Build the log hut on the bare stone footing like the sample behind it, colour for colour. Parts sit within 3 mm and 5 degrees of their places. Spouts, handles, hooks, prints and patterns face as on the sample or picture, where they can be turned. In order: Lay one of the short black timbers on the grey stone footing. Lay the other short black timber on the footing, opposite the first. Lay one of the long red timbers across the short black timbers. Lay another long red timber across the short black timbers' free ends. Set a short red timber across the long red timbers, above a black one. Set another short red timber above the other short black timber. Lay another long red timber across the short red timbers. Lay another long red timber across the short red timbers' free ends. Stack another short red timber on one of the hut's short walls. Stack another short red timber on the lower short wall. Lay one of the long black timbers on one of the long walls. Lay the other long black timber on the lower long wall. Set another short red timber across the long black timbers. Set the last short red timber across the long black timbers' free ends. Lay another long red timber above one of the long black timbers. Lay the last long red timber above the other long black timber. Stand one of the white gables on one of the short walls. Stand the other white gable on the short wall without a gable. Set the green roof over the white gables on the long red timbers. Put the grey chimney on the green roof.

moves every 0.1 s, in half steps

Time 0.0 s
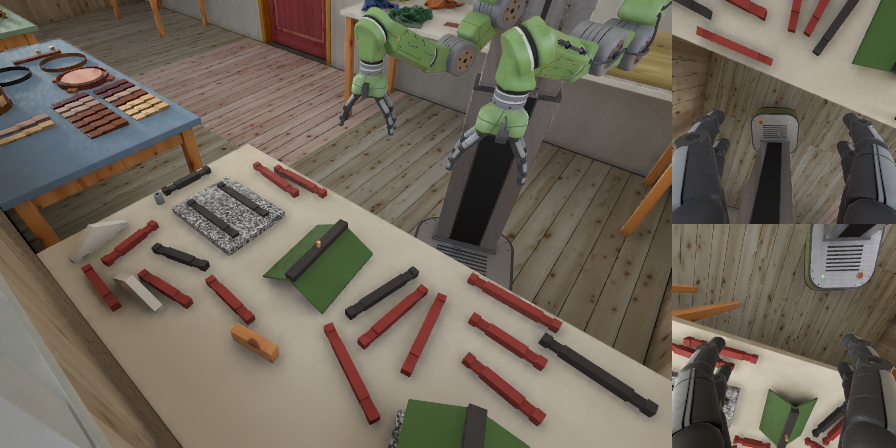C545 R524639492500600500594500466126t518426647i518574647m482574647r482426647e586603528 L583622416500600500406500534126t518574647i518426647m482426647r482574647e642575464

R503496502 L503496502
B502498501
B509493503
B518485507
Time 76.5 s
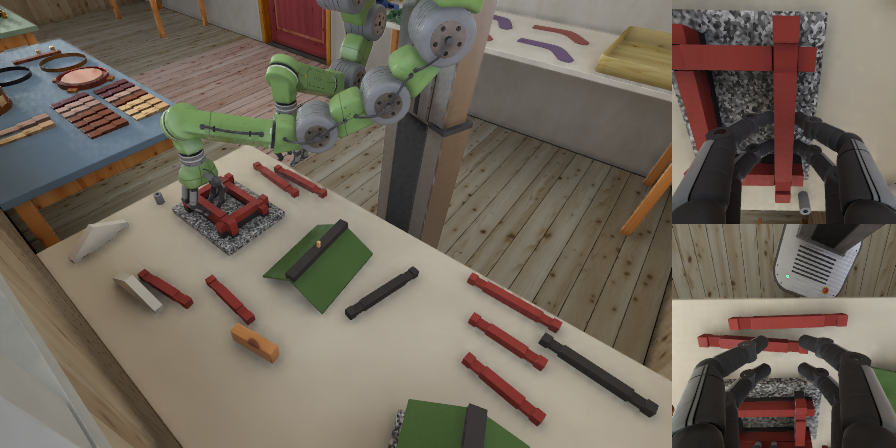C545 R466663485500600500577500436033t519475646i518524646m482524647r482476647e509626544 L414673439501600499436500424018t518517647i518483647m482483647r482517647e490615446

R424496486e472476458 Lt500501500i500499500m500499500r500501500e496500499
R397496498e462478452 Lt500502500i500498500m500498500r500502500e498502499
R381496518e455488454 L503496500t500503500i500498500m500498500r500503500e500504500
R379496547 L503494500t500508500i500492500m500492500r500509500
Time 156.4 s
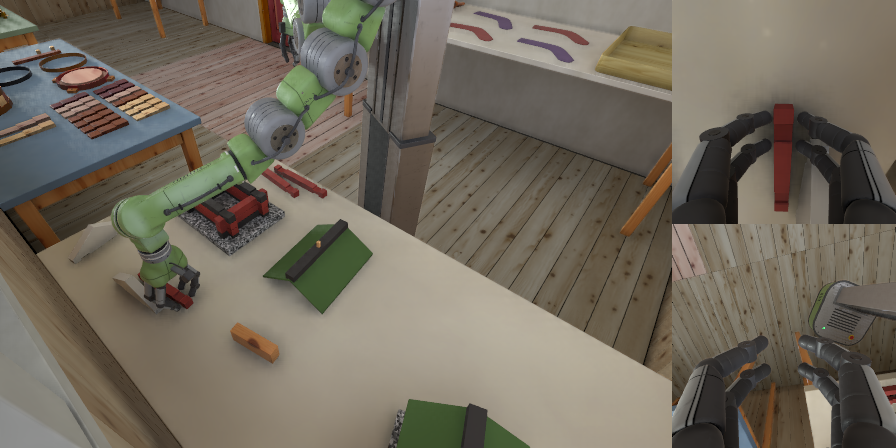C545 R461637605500600500564500423033t519475646i518524646m482524647r482476647e483592534 L410686374501600500449500414029t519522647i518478647m482478647r482523646e472597413

hold
hold
L503496500
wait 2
L504494501
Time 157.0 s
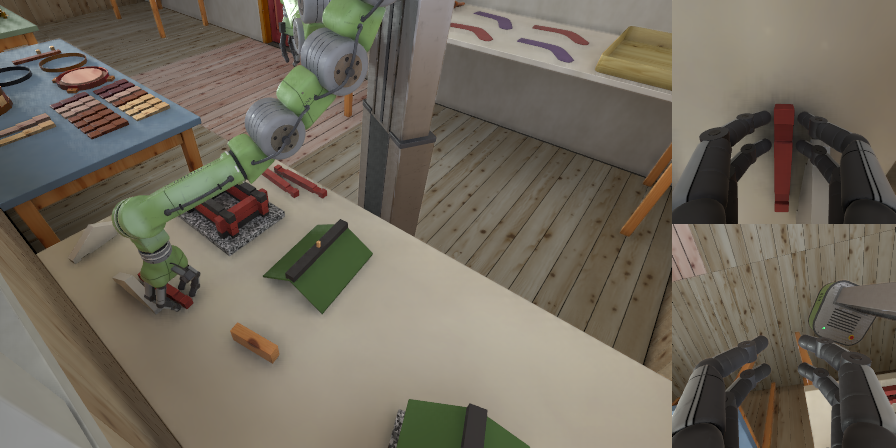C545 R461637605500600500564500423033t519475646i518524646m482524647r482476647e483592534 L410686374500600500449500414029t519522647i518477647m482477647r482523647e472597413

hold
L504496501
hold
Lt500496500i500503500m500503500r500497500
L502498501t500494500i500506500m500505500r500495500
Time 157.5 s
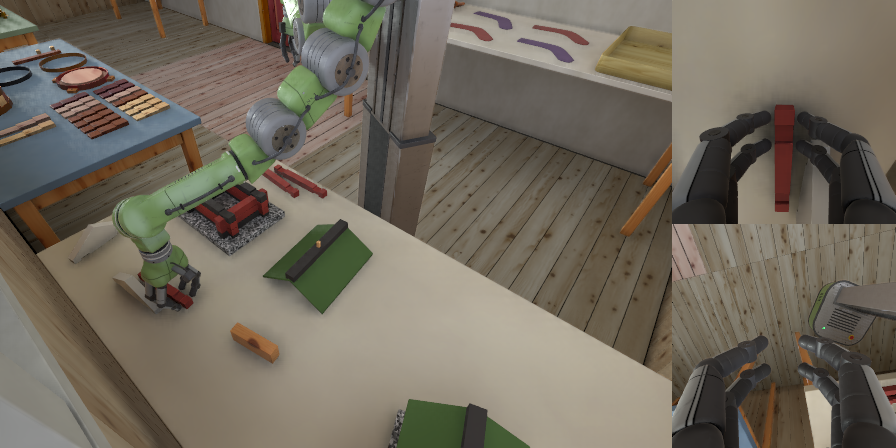C545 R461637605500600500564500423033t519475646i518524646m482524647r482476647e483592534 L411686374500600500449500414028t519522647i518478647m482478647r482522647e472597413

L502500501t500494500m500505500r500495500
Lt500494500i500506500m500505500r500495500
Lt500499500i500501500m500505500r500495500
Lt500497499i500505499m500504499r500497499
Lt500492496i500512495m500510496r500491496
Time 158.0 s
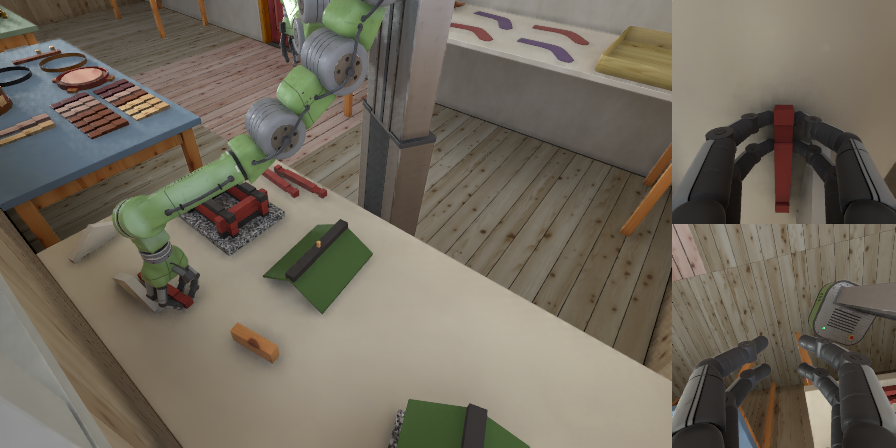C545 R461637605500600500564500423033t519475646i518524646m482524647r482476647e483592534 L410686374500600500449500414019t519517648i518482647m482482647r482517647e472597413

L503490500t500487494i500518492m500517493r500484493
L503476502t500486494i500519491m500518492r500482492
L509450512500494500500i500519492r500483493
L516428528500486500500
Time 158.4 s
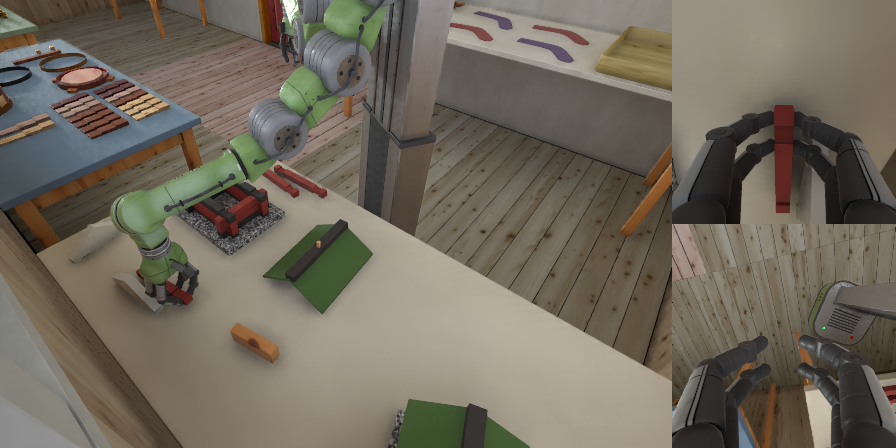C545 R461637605500600500564500423033t519475646i518524646m482524647r482476647e483592534 L411681375500600500450500413016t519516646i518484646m482484646r482516646e474598415

L528412552500472500500
L537408575500460500500
L547412593500450500500
L550426601503444500500
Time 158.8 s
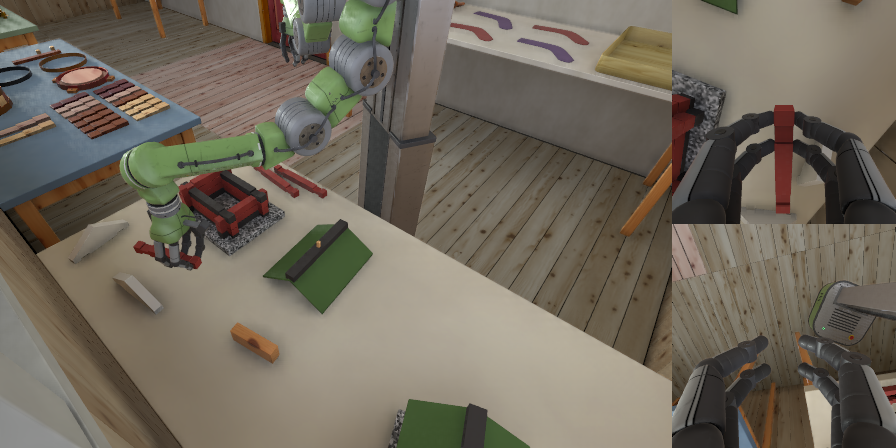C545 R461637605500600500564500423033t519475646i518524646m482524647r482476647e483592534 L418664389499600499474498403016t519516646i518484646m482484646r482516646e486602426

L552454605503442500500
L552478605501440498500
L554492606501440498500
L554496606503440500500
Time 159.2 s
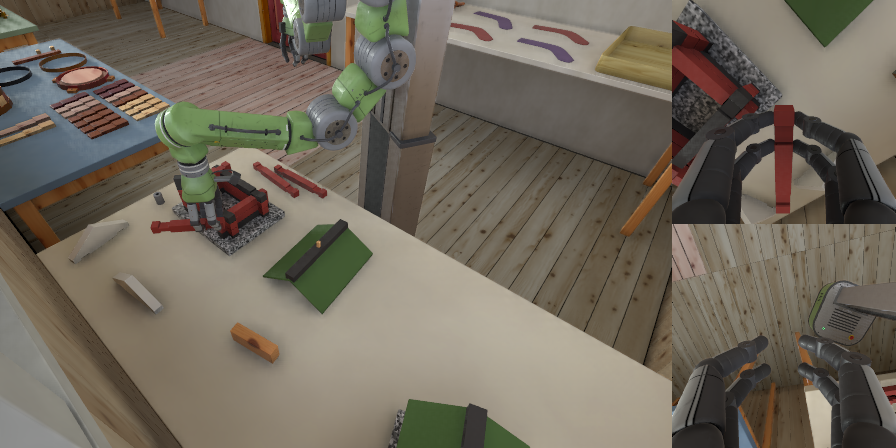C545 R461637605500600500564500423033t519475646i518524646m482524647r482476647e483592534 L428657411499600498516499401016t519516646i518484646m482484646r482516646e501606436

L554500606503442500500
L554500606503442500500
L552500605503442500500
L550500601503444500500
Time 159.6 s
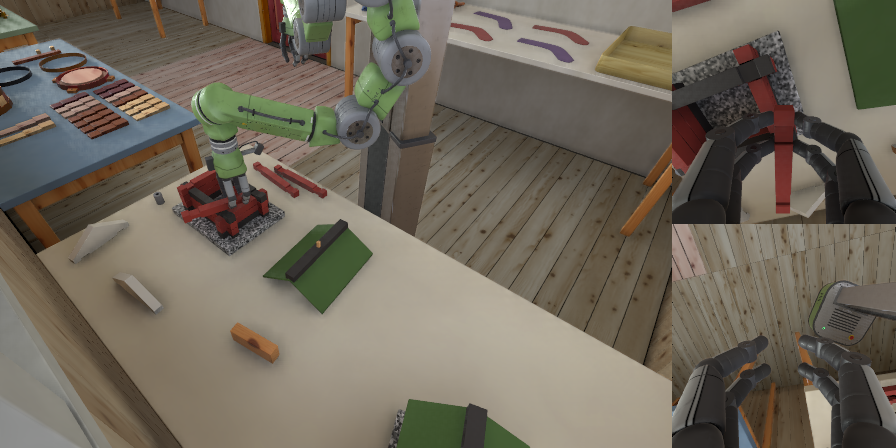C545 R461637605500600500564500423033t519475646i518524646m482524647r482476647e483592534 L439658432499600499555499416016t519516646i518484646m482484646r482516646e515609441

L544502586503452500500
L536506567501462498500
L523508541501474498500
L511504521503486500500
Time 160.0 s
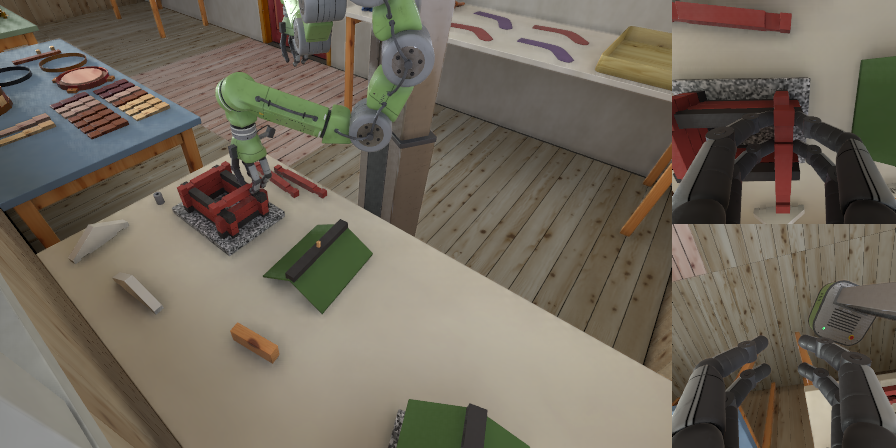C545 R461637605500600500564500423033t519475646i518524646m482524647r482476647e483592534 L446659447500600498576499435016t519516646i518484646m482484646r482516646e522610441

L504500508
L502498501
hold
hold
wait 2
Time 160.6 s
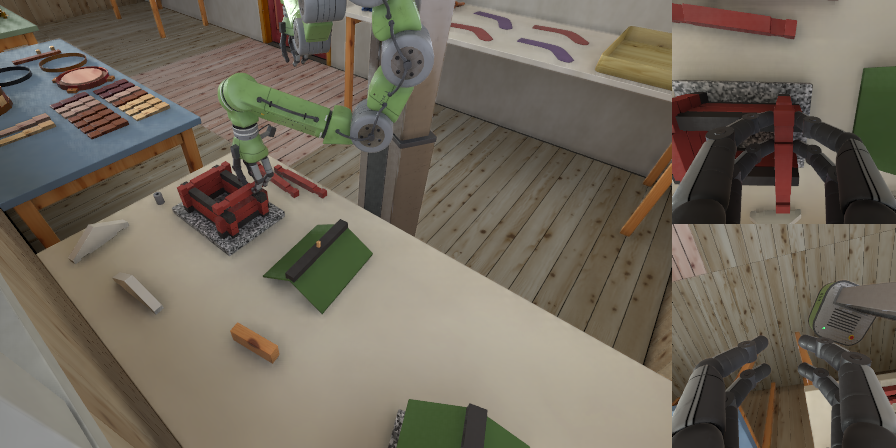C545 R461637605500600500564500423033t519475646i518524646m482524647r482476647e483592534 L447659448500600500577500436016t519516646i518484646m482484646r482516646e522610441

L501500498
L500502497500502500500
L498502496
L498504496
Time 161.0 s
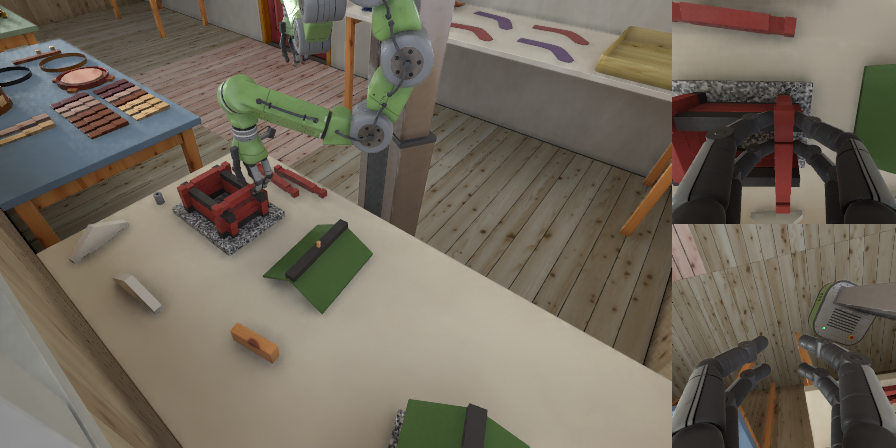C545 R461637605500600500564500423033t519475646i518524646m482524647r482476647e483592534 L446660447500600500576500436016t519516646i518484646m482484646r482516646e522611441

L500506497
L501508498500502500500
L501508498
L500508500
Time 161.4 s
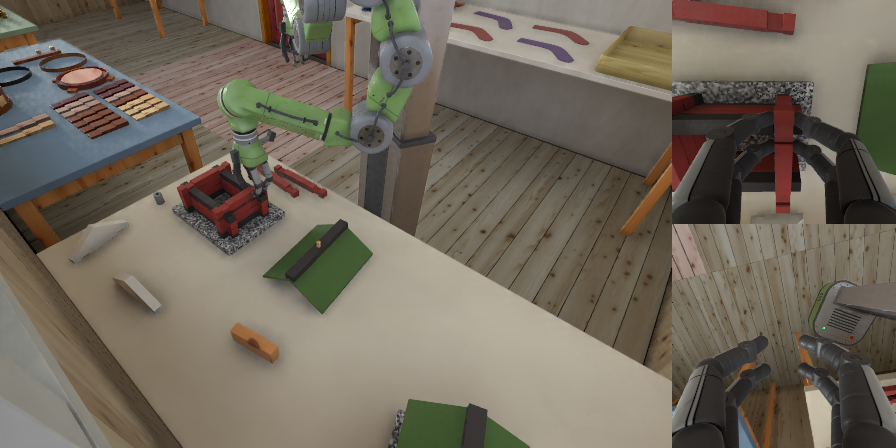C545 R461637605500600500564500423033t519475646i518524646m482524647r482476647e483592534 L446663447500600500576500435016t519516646i518484646m482484646r482516646e522611441

L500508500
L501508498
L501506498
hold
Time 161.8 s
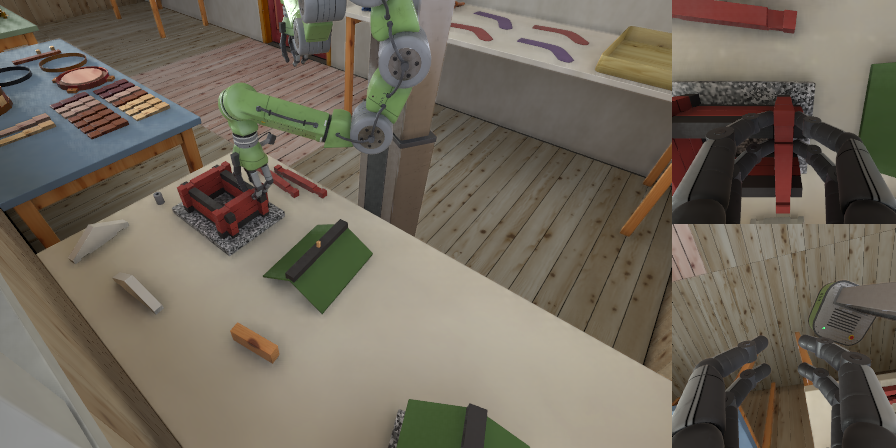C545 R461637605500600500564500423033t519475646i518524646m482524647r482476647e483592534 L446665447500600500576500435016t519516646i518484646m482484646r482516646e522612441

hold
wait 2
Re499514502
Re499524504 Lt500490496i500515495m500514495r500486495e503498500
R494496495 Lt500496498i500506498m500505498r500495498
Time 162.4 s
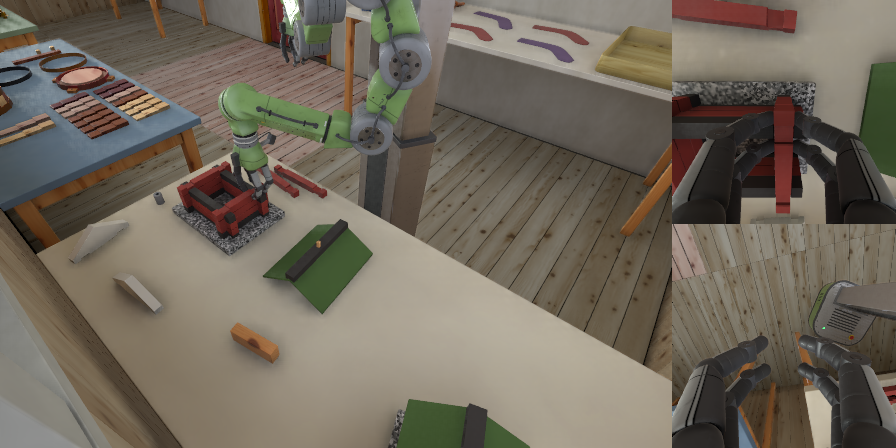C545 R461637605500600500564500423033t519475646i518524646m482524647r482476647e483594534 L446665447500600500576500435016t519516646i518483646m482484646r482516646e522612441

R484496488500496500500 Lt500501500i500499500m500499500r500501500
R458498469500492500500 Lt500501500m500499500r500501500
R432496451500486500500 L501496498t500502500i500498500m500498500r500501500
R408496433500482500500 Lt500502500i500498500m500498500r500502500
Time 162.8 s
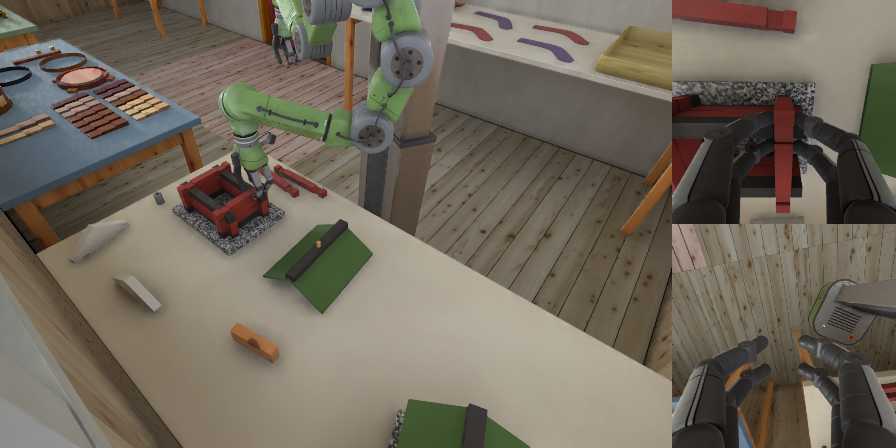C545 R453637599500600500568500427033t519475646i518524646m482524647r482476647e484595533 L446664447500600500576500435020t519518647i518481647m482482646r482518646e522611441

R395498420500478500500 Lt500505500i500495500m500495500r500505500
R391496412499476502500 L501496498t500506500i500495500m500495500r500506500
R394496409498474503500 L500492500t500506500m500495500
R398498404499474502500 L501480498t500505500
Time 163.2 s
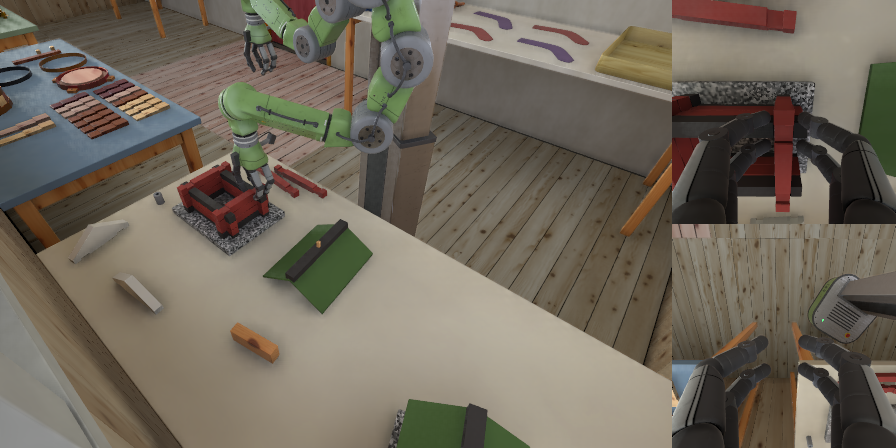C545 R431637582501600501580500439033t519475646i518524646m482524647r482476647e485596533 L446664447500600500576500435031t519524646i518477647m482477646r482524646e522611441

R403500398499474502500 L501470496t500502500i500499500
R409504393498472503500 L495464481t500499500
R418512387498470503500e477512507 L485464460t500499500e492498501
R431524377499470502500 L479474427
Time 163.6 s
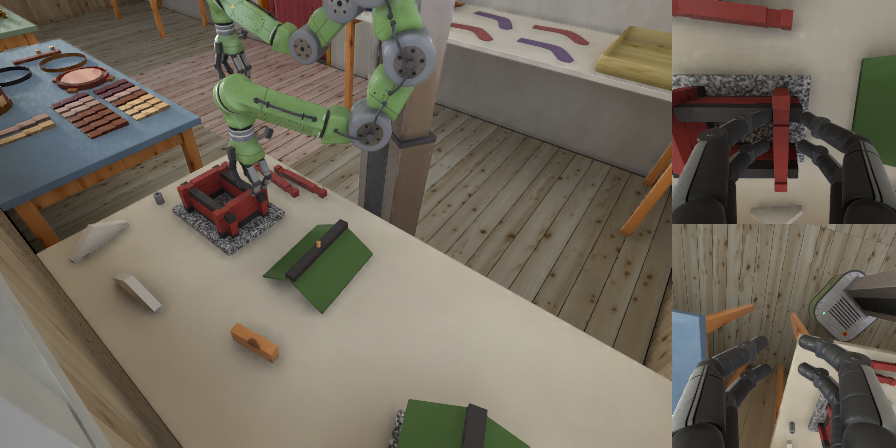C545 R411639560501600501590500457033t519475646i518524646m482524647r482476647e480598535 L445658443500600500576500435033t519525646i518476647m482475647r482525646e520610441

R449532368499468502500e487518497 L475488396
R477540362498466503500e503524492 L480496377
R505544361498466503500e521528493 L490498367e463492489
R538546367499464502500e540530498 L507496365e470490484
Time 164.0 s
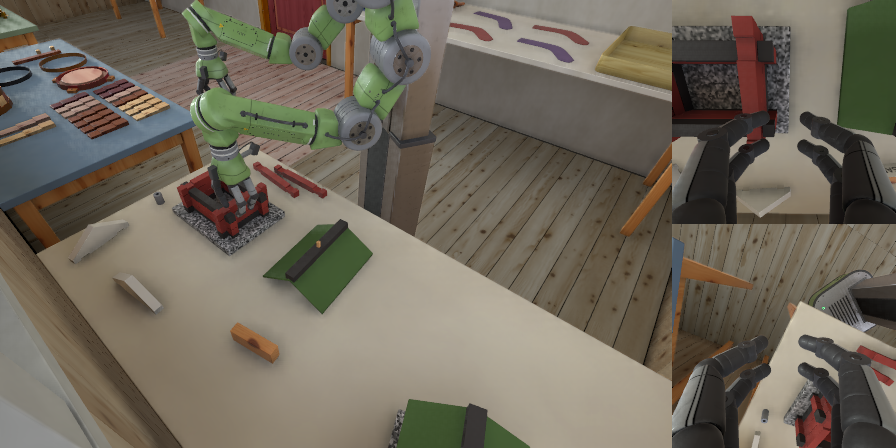C545 R405647532500600501598500479033t519475646i518524646m482524647r482476647e480602534 L440657420500600501576500435033t519525646i518476647m482475647r482525646e513609440

R564546377497462500500e552522508 L521496366e475492480
R590550393497458500500 L540500371e485496480
R604548404497458500500 L555504378
R615548415497456500500 L570510385
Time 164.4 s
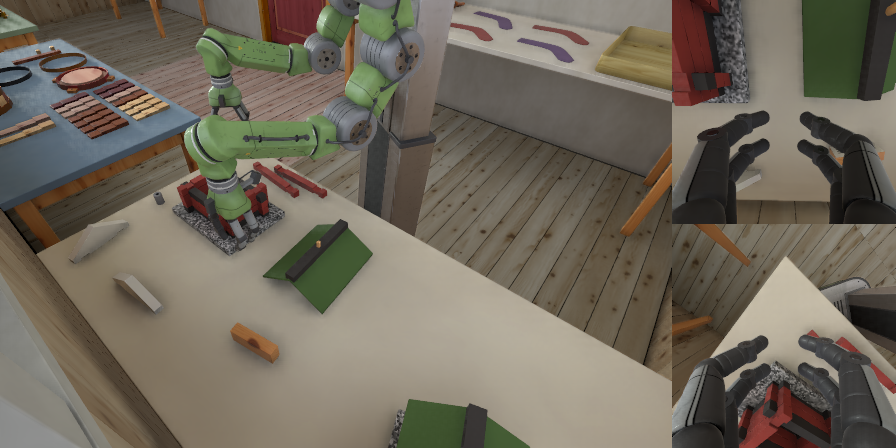C545 R421658509500600501600500508033t519475646i518524646m482524647r482476647e492606538 L447657393500600501576501435033t519525646i518476647m482475647r482525646e509607436

R621550425497452500500 L581518394
R626550434497450500500 L581522411
R630550439497448498500 L574520429
R632546446497446498500 L550512456
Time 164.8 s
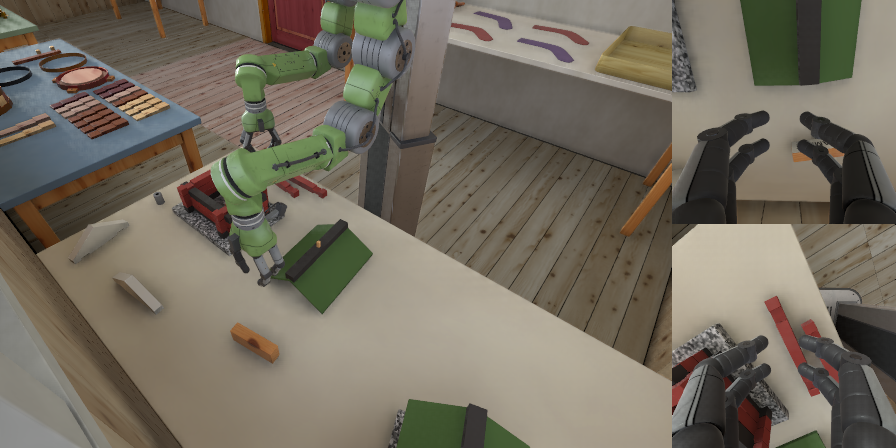C545 R447668494499600501591500542033t519475646i518524646m482524647r482476647e498606551 L463662373499600501576501435033t519525646i518476647m482475647r482525646e510607433

R631542450497444498500 L530506478
R622534459497448498500 L512502494
R606526466497454498500
R574514477497466498500
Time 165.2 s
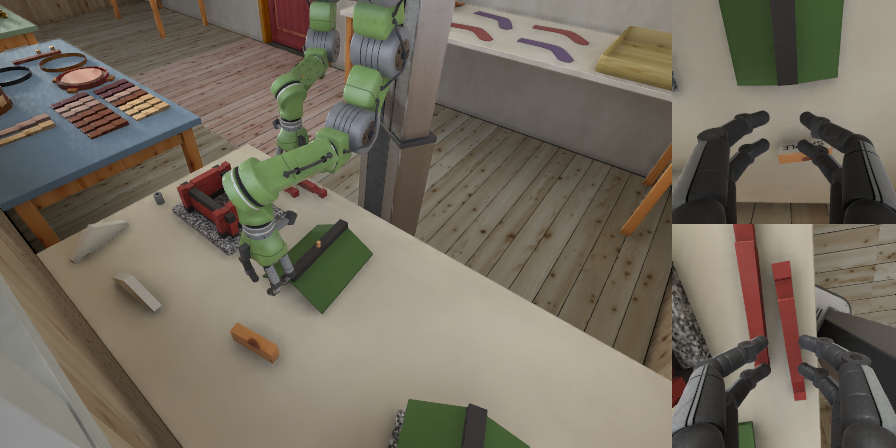C545 R471676485499600501570500572033t519475646i518524646m482524647r482476647e488607560 L467663370500600500576500435033t519525646i518476647m482475647r482525646e510608433

R543506488498480499500
R518500494500492497500
hold
hold
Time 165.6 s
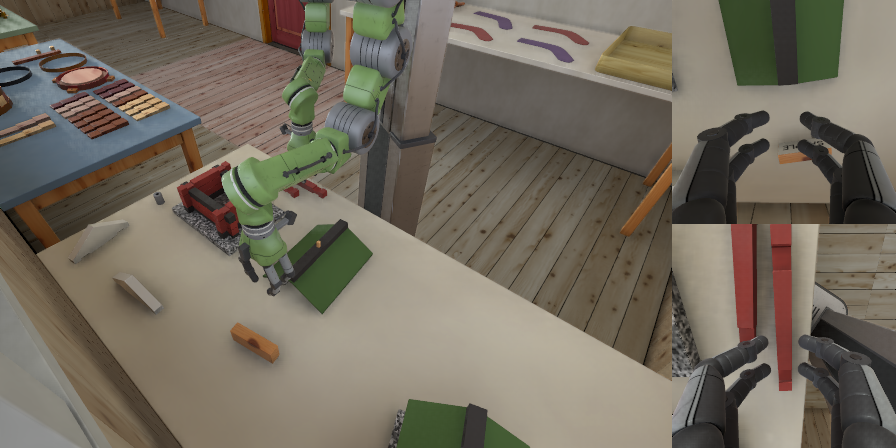C545 R477677483500600501563500578033t519475646i518524646m482524647r482476647e486608559 L467663370500600500576500435033t519525646i518476647m482475647r482525646e510608433

hold
hold
hold
R498498503
L499498502
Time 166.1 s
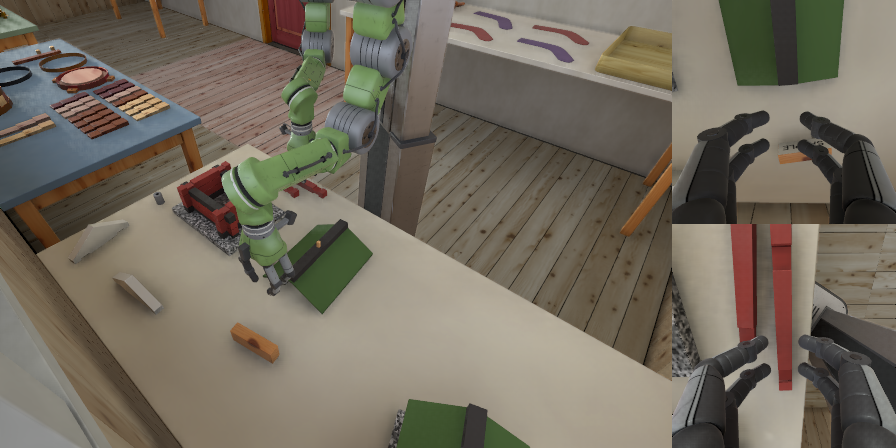C545 R477677483500600500563500578033t519475646i518524646m482524647r482476647e486608559 L467663370500600500576500435033t519525646i518476647m482475647r482525646e510608433

hold
hold
L502496501
R502500501t500501501i500498500m500498500r500502500
R503516500t500504501i500495500m500495500r500505500
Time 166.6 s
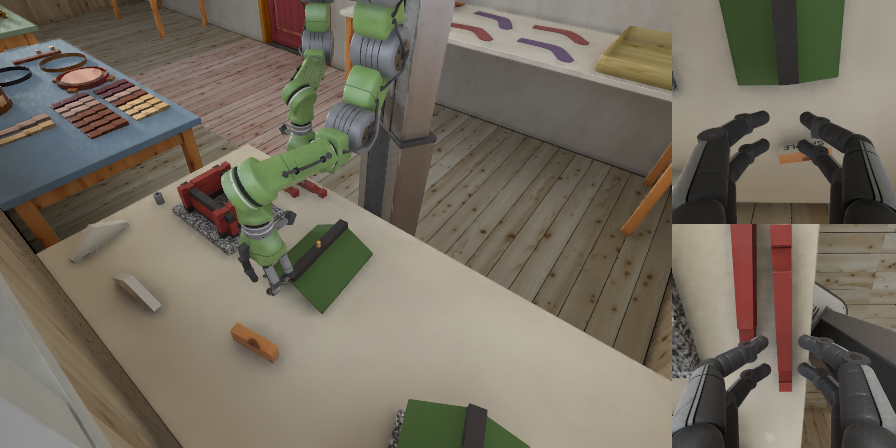C545 R477678483500600500563500578032t519476647i518523646m482523647r482477647e486608560 L466663370500600500576500435033t519525646i518476647m482475647r482525646e510608433

R503534500m500495500
R502538501t500506500i500495500m500495500r500505500
R502530501t500506500i500495500m500495500r500505500
R502518501t500506500i500495500m500495500r500505500
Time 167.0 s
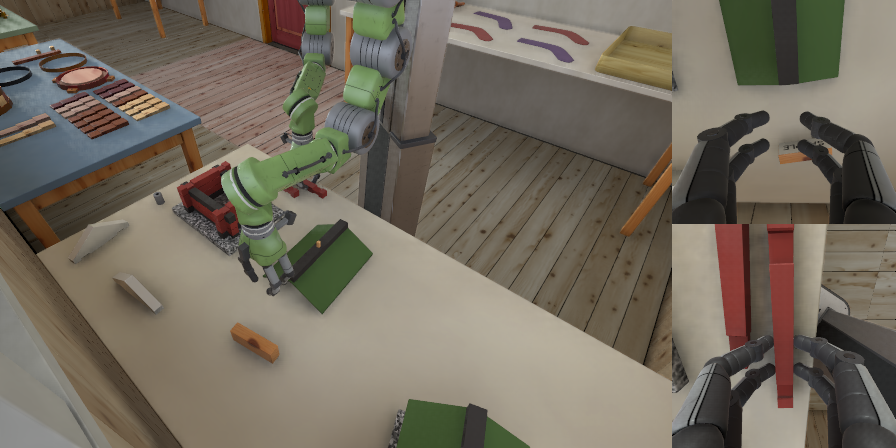C545 R477685483500600500563500578019t519483647i518518647m482518647r482482647e486609559 L466663370500600500576500435033t519525646i518476647m482475647r482525646e510608433

R502508501t500501500i500498500m500498500r500505500
Rt499504498i500494498m500493498r500506498
Rt499509496i500487495m500486495r500512495
R500492503t500513494i500481492m500481491r500518492
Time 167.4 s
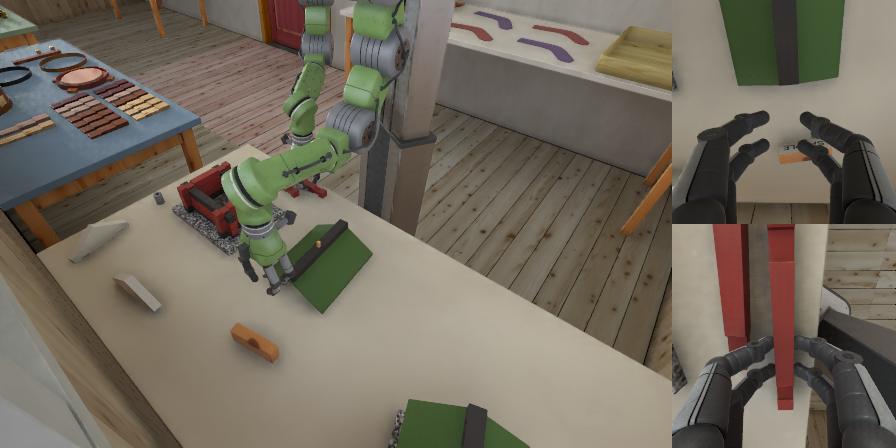C545 R477686483500600500563500578017t518484646i518517646m482517647r482484646e486609559 L466663370500600500576500435033t519525646i518476647m482475647r482525646e510608433

R499480502m500481492
R489450491499498502500r500517493
R478424480m500482493
R454406461500500500500
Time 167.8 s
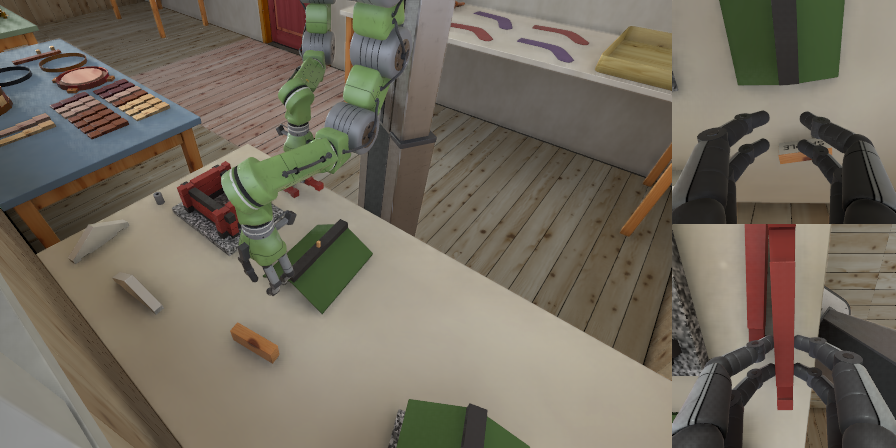C545 R473675481500600499562501578016t519484646i518517646m482516646r482484646e486608558 L466663370500600500576500435033t519525646i518476647m482475647r482525646e510608433

R435402444
R418406430
R410418421
R405444420
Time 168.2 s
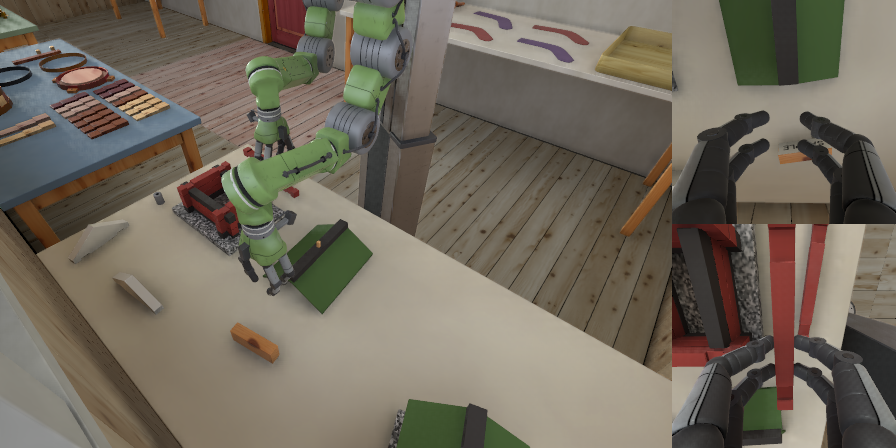C545 R456657466500600500563500578016t519484646i518517646m482516646r482484646e485607539 L466663370500600500576500435033t519525646i518476647m482475647r482525646e510608433

R407470421
R405488423499502502500
R405494423
R407496424
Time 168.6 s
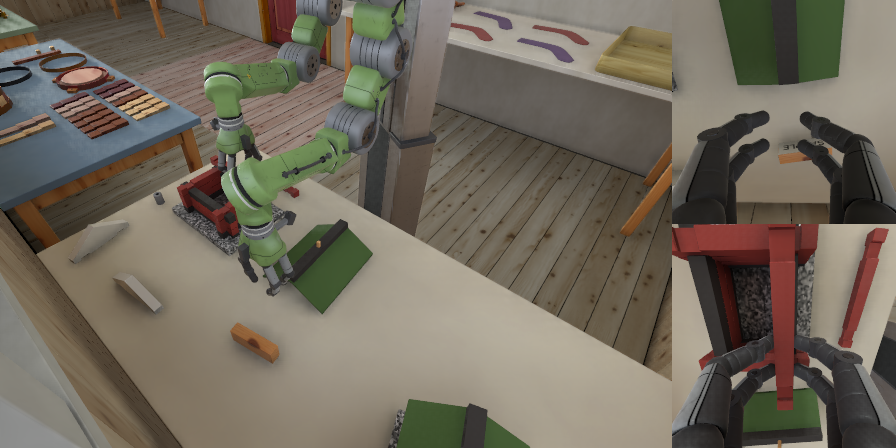C545 R436655449501600500563499577016t519484646i518517646m482516646r482484646e474605518 L466663370500600500576500435033t519525646i518476647m482475647r482525646e510608433

R411496425
R422498434
R437502448
R460504466
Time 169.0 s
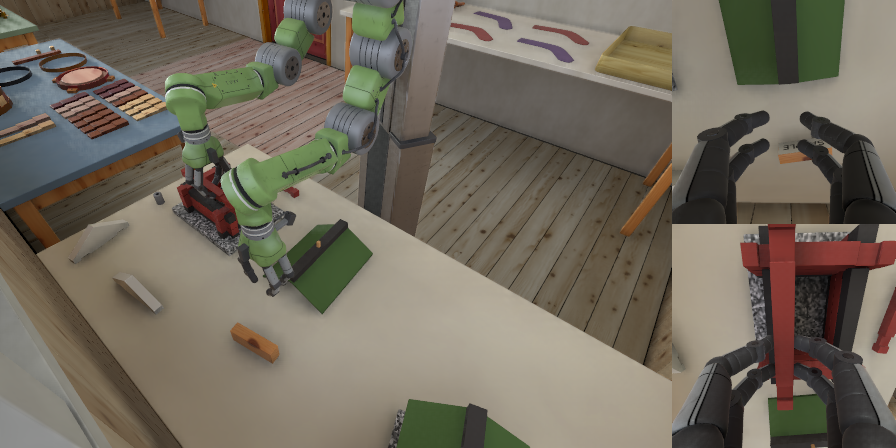C545 R421656436501600500563499577016t519484646i518517646m482516646r482484646e463600502 L466663370500600500576500435033t519525646i518476647m482475647r482525646e510608433

R480504484
R495502496
hold
hold
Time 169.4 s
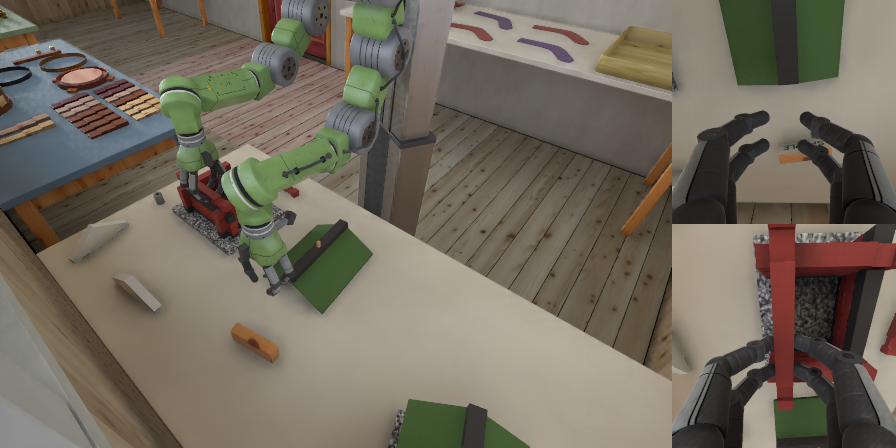C545 R419656435500600500563500577016t519484646i518517646m482516646r482484646e461599500 L466663370500600500576500435033t519525646i518476647m482475647r482525646e511608433

hold
hold
hold
hold
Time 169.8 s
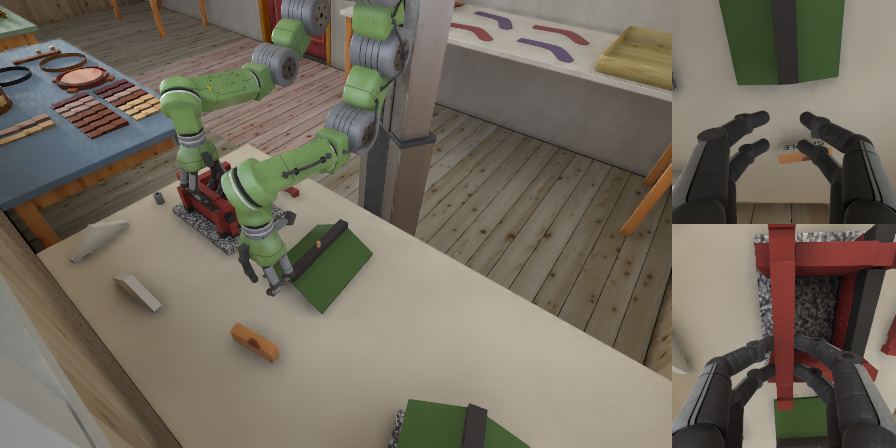C545 R419657434500600499563500577016t519484646i518517646m482516646r482484646e461599500 L466663370500600500576500435033t519525646i518476647m482475647r482525646e511608433

R502496504
hold
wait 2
R502498504
R502504504
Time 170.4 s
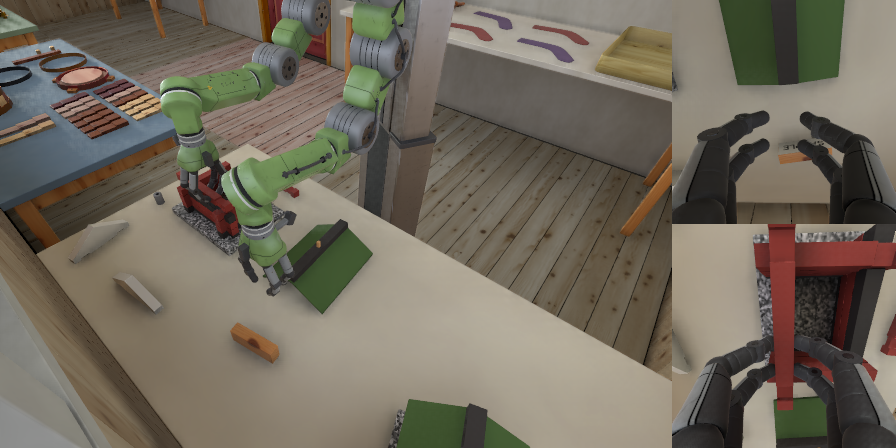C545 R419657435500600499563501577016t519484646i518517646m482516646r482484646e461599500 L466663370500600500576500435033t519525646i518476647m482475647r482525646e511608433

R502508504
R502508504
R502508504
R502508504
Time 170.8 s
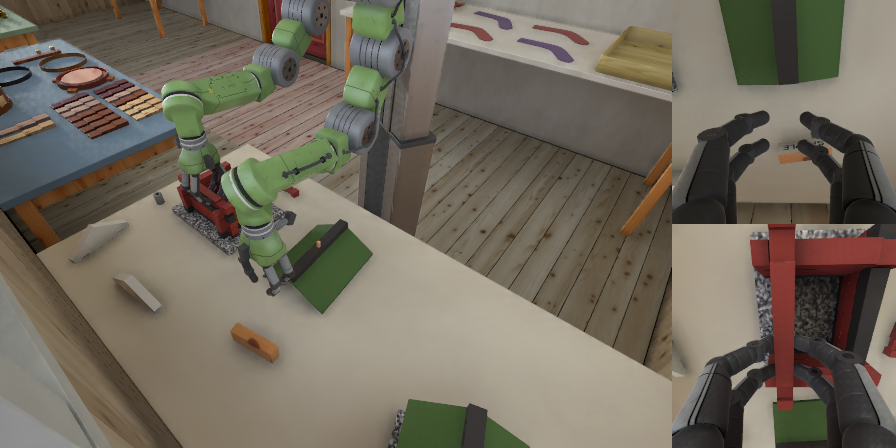C545 R419659435500600499563500577016t519484646i518517646m482516646r482484646e461600500 L466663370500600500576500435033t519525646i518476647m482475647r482525646e511608433

R500508503
R500506503
R500504503
R502502504
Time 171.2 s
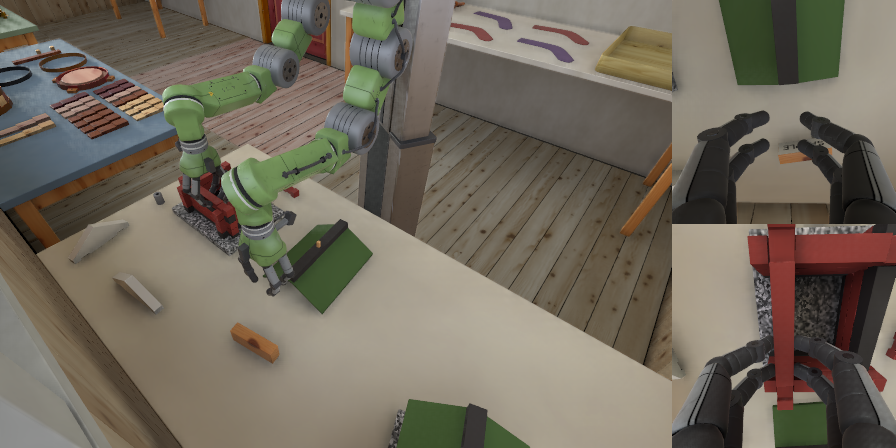C545 R419661435500600499563500577016t519484646i518517646m482516646r482484646e461601500 L466663370500600500576500435033t519525646i518476647m482475647r482525646e511608433

hold
hold
Rt500507498i500488496m500488496r500512496
R500494503t500502499i500497499m500497499r500503499
Rt500499500i500501500m500501500r500499500
